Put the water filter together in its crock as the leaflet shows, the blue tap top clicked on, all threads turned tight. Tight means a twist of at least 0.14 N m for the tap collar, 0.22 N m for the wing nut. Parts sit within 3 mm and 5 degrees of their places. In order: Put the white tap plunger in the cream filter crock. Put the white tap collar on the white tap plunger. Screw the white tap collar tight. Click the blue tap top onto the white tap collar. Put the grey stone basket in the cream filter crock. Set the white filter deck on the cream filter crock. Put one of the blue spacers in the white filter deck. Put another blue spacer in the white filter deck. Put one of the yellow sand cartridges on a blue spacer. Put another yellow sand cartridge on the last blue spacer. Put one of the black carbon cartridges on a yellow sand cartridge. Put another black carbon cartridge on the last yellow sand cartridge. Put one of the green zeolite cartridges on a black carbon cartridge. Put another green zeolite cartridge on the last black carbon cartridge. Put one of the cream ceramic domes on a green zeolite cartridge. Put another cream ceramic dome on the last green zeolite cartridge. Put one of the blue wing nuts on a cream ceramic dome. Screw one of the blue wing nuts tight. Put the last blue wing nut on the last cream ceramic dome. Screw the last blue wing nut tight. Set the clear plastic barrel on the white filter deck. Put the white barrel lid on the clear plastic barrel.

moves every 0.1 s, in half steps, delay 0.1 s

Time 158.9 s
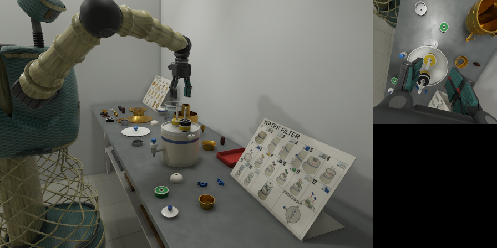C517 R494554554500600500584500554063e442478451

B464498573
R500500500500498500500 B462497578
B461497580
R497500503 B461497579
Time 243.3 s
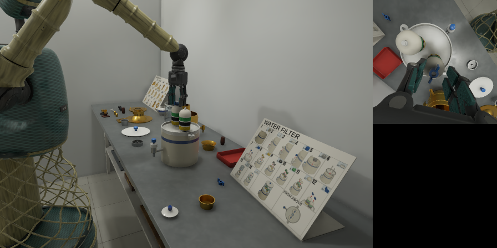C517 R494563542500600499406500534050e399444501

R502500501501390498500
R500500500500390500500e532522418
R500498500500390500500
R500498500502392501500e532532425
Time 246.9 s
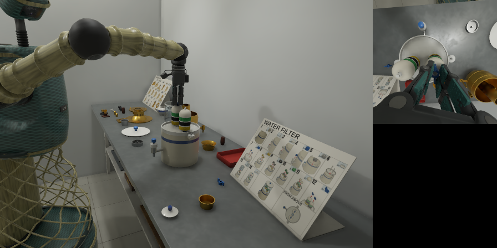C517 R494563542500600500492500600016e430495441

R500504500500556500500e495484506
R499506502500584500500
R499506502500600500500e490470512
R499506502500606500500
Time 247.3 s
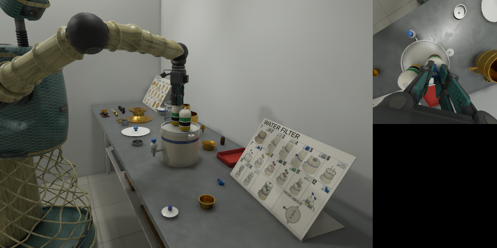C517 R494563542500600500547500588015e428489443

R499506502500606500500e489468517
R499506502499608502500
R500506503499610502500e486464523
R500506503500612500500
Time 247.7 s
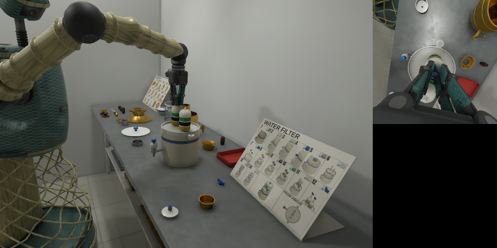C517 R494563542500600500596500527015e425481447

R500506503500610500500e484460526
R500506503499610502500
R500506503499612502500e483458533
R500506503500610500500
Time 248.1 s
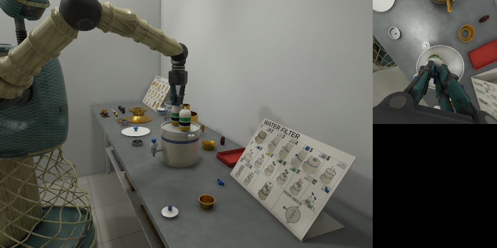C517 R494563542500600500585500448015e421472453

R500506503500610500500e480458540
R499506504499610502500
R499506504499612502500e477458549
R499506504499612502500
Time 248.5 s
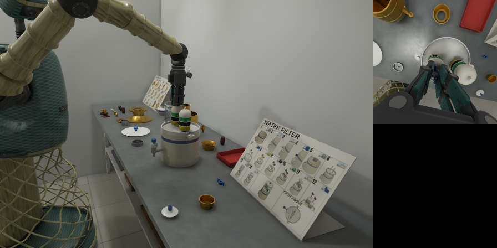C517 R494563542500600500520500402015e416463461

R500506503500610500500e475458555
R500506503500610500500
R499508504499610502500e475462565
R499508504499612502500e474466569
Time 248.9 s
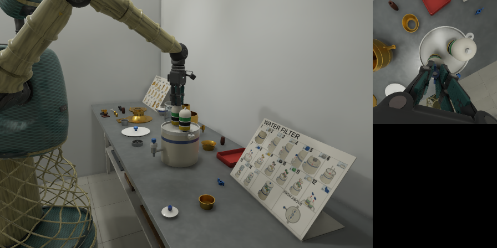C517 R494562542500600500442500419015e410454473

R499508504499612502500e471468575
R499508504497610500500e472472578
R499508504497612500500e472474581
R499508504499610502500
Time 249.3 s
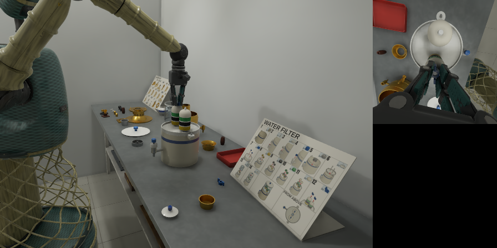C517 R494562542500600500401500489015e404447488

R499510504499610502500
R499510504497610500500e471488591
R499510504497604500500
R499510504499590502500
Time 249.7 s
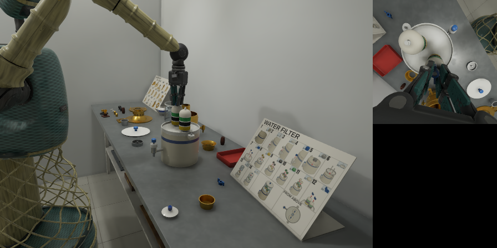C517 R494562542500600500423500563015e397444506

R499510504499566502500
R499510504499530502500
hold
hold
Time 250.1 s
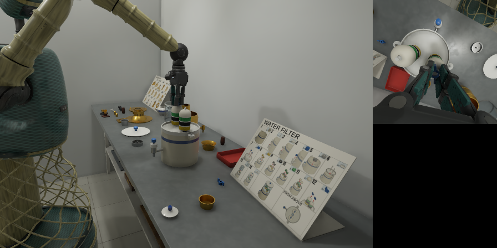C517 R494562542500600500445500583015e395444513

R499510504500500500534
hold
hold
hold
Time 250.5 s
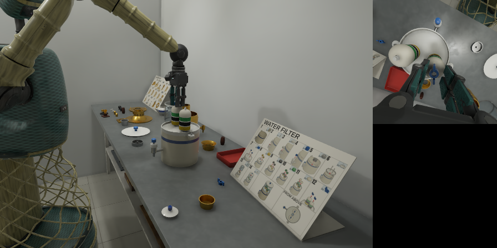C517 R494563543500600500445500583050e395444514

R498500499500498500500
R497498500500484500500
R499498502500464500500e510500466
R500498500500432500500
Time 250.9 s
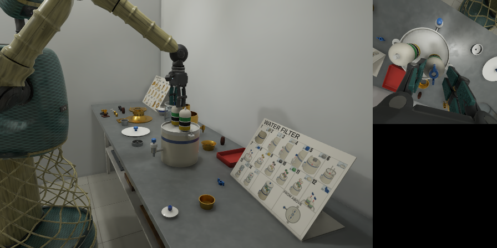C517 R494563543500600500434500575050e396444511

R501498498500406500500e527506424
R500498500500394500500
R500498500500390500500
R500500500502390501500e534522416
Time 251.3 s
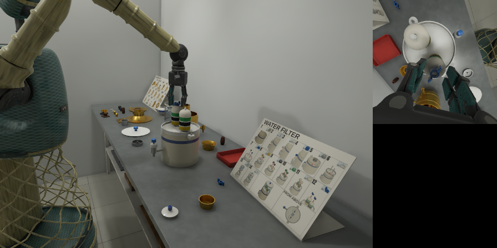C517 R494563542500600499400500509050e401446495

R500498500502390501500
R501500498500390500500e533530420
R500500500500390500500
R499500502500392500500e532536430
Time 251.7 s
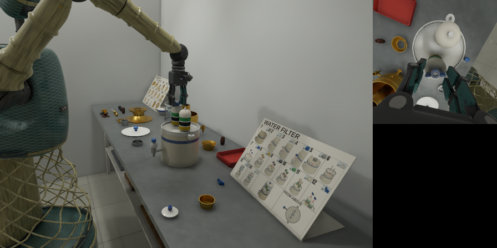C517 R494563542500600499426500432050e409452478

R500500500502392501500
R500500500502392501500e531544438
R500500500500390500500
R500500500500392500500e527544449
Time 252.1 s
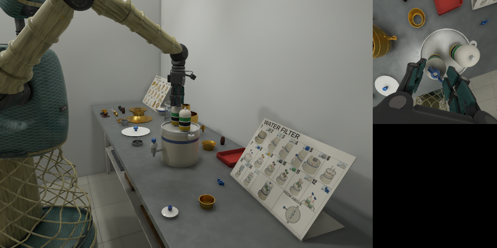C517 R494563542500600500500500400050e415460464

R499498502500392500500
R500500500500390500500e526546454
R500500500500390500500
R500500500500390500500e524548462
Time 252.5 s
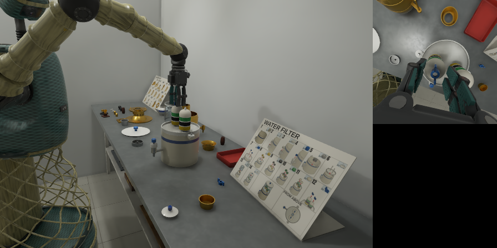C517 R494563542500600499573499431050e420470455

R500500500500390500500
R500500500500390500500e520546470
R500500500500392500500
R499502502500390500500e519544477
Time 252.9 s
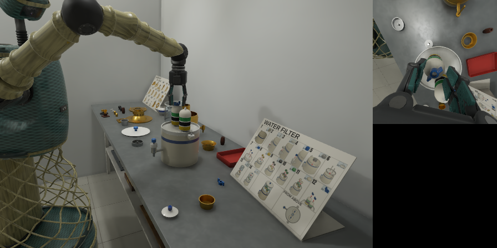C517 R494563542500600500600500507050e424479448

R499500502500390500500
R500500500500392500500e517540480
R500500500500394500500
R500500500500396500500e514538486
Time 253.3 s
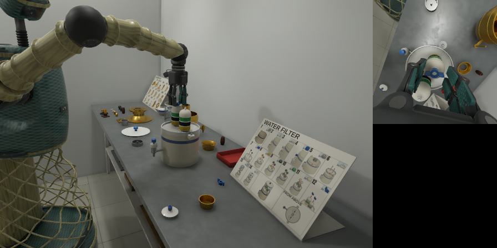C517 R494563542500600500563500577050e428488444

R500500500500398500500
R500500500500404500500e512532489
R500498500500416500500
R499502502500446500500e506520492
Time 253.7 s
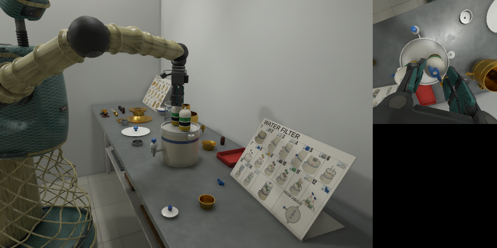C517 R494563542500600500498500600050e430495441

R499500502500480500500
hold
R500500500500500500460
R500500500500500500460
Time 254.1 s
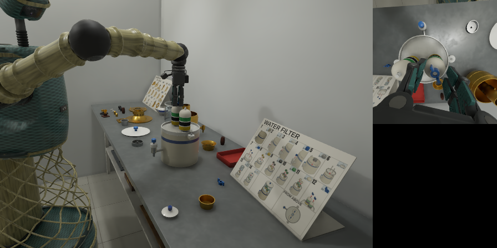C517 R494563542500600500488500599040e431496441

R500500500500500500460
R500500500500500500490
R499500502500502500492
R499502502500514500492
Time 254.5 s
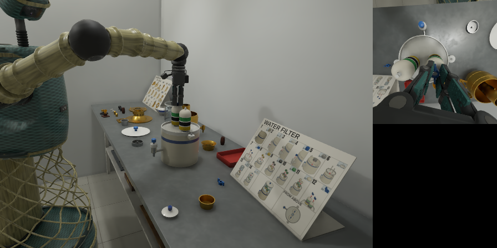C517 R494563542500600500489500599020e431496441

R500502500500530500480
R500504500500560500500e495484506
R500504500500588500500e492476509
R499504502500602500500e490470512
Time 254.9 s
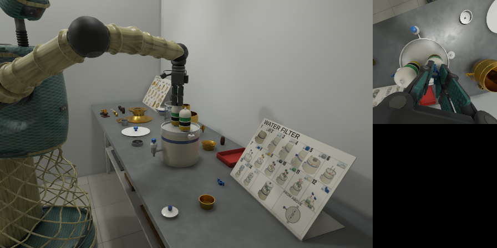C517 R494563542500600500530500595016e429492442

R499504502500606500500
R499504502499606502500e489466517
R499504502499608502500
R500504503499610502500e488464521
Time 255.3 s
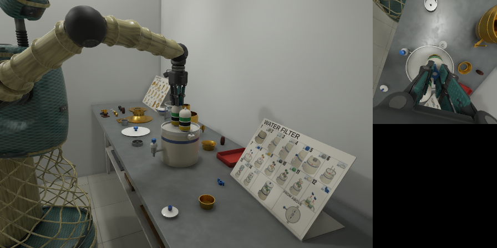C517 R494563542500600500589500545015e426484446

R500504503499610502500
R500504503500610500500e484460526
R500504503500612500500
R500504503500612500500e482458531
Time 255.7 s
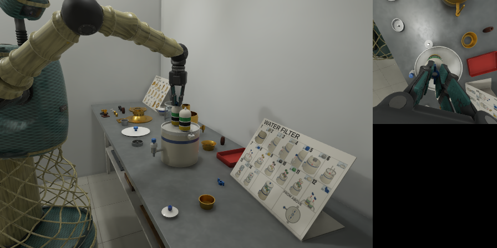C517 R494563542500600500594500465015e423475451

R500504503499610502500
R500504503499610502500e479458537
R500504503499610502500
R500504503499610502500e477456546
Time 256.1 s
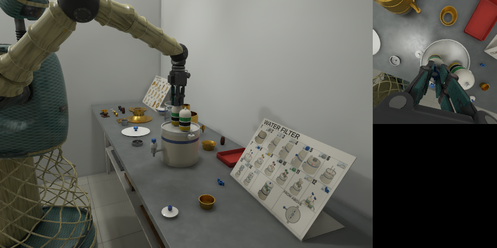C517 R494563542500600500537500407015e418466458

R499504504497610500500e476458550
R499504504497610500500
R499504504500610500500e473458561
R499506504500610500500
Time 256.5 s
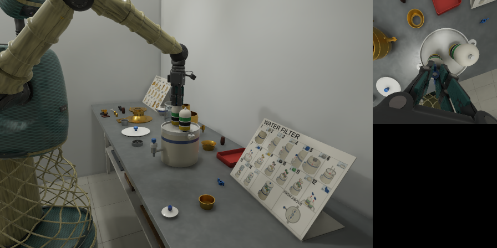C517 R494563542500600500457500410015e412456469

R499506504499610502500e472462568
R499506504499604502500
R499506504499592502500e476474560
R499506504498564499500
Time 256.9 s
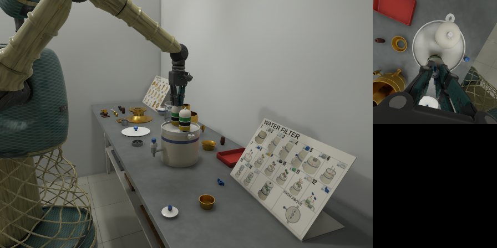C517 R494563542500600500405500468016e406449482

R499506504498530499500
hold
hold
R499506504500504500514
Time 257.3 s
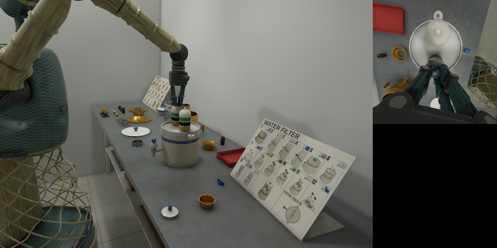C517 R494563542500600500403500474016e405448485

hold
hold
hold
R500494500
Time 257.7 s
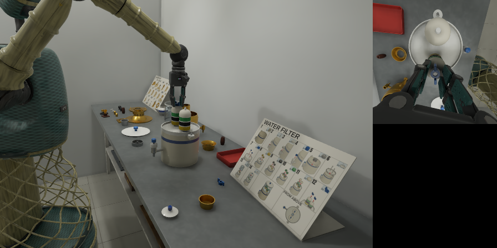C517 R494564543500600500403500475030e405448486

R500472500
R503448497e485488490
R511428483e484488479
R528424463500498500500e489492470
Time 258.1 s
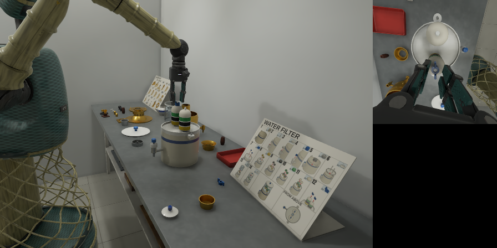C517 R496552540500600500403500475030e402446483

R547442438500494500500e504504461
R558470421500492500500e520520454
R565494413500492500500e528530453
R567508410500492500500e534536456
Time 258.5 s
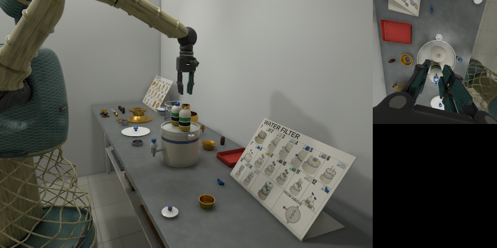C517 R507546526500600500404500471030e405449474

R566520412500490500500e539542460
R565530416500490500500e539544462
R564540418498492499500e541548464
R559546419498492499500e538550467
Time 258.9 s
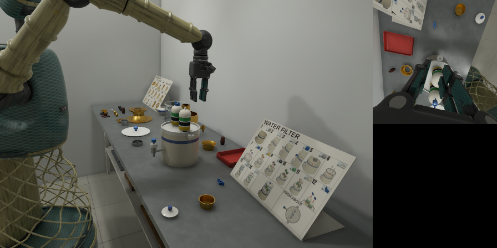C517 R521552507500600500407500464030e414459465

R557552422498490499500e538554470
R556558424498490499500e540556471
R553564430498492499500e539560472
R549570434500492497500e539560478
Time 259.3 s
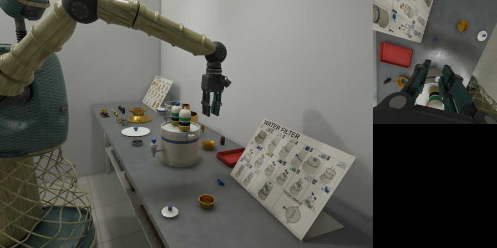C517 R533564490499600500409499458030e423472458

R547578440501492498500e538564480
R543582445500492500500e537568481
R538592451498490499500e534568484
R532598459500490497500e531568487
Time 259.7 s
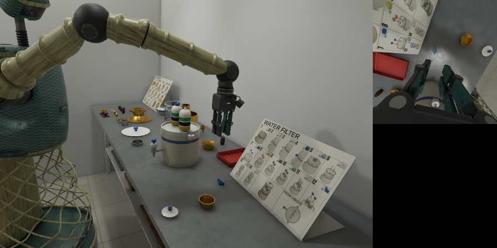C517 R542582477499600500412499452030e431487454

R524600468500492497500e530566489
R519604477498492499500e526566493
R513606487498494499500e525562498
R507602495
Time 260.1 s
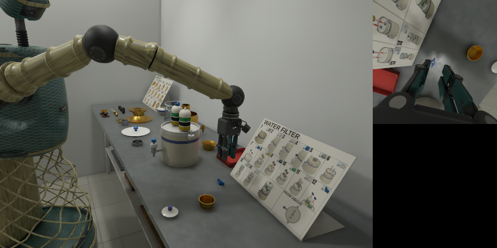C517 R547604471499600499415499447030e437502453

R500580500501498498500
R497552503
R499524502
hold
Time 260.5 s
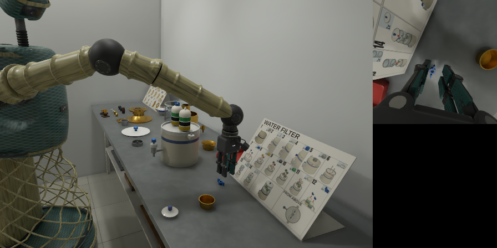C517 R547617471500600500416500446030e440508453

hold
hold
hold
R493504515
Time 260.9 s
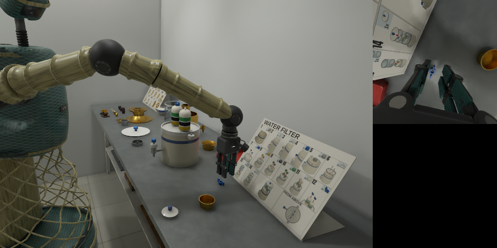C517 R547617471500600500416500446030e440508453

R487512525
R485526527
R490536518
R495544509
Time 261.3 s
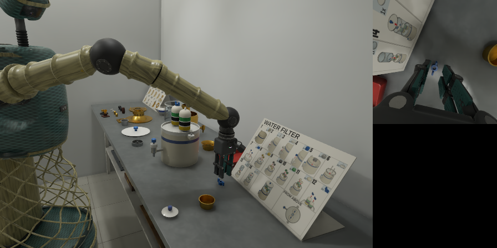C517 R544623476500600500416500446030e440508455

R499544502e507528498
R499538502e507526498
R500532500e504520501
R500516500e503510500
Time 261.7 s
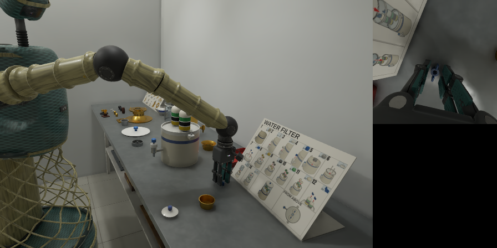C517 R544631476500600500416500446030e442514455

hold
hold
R500500500500500500470
R500500500
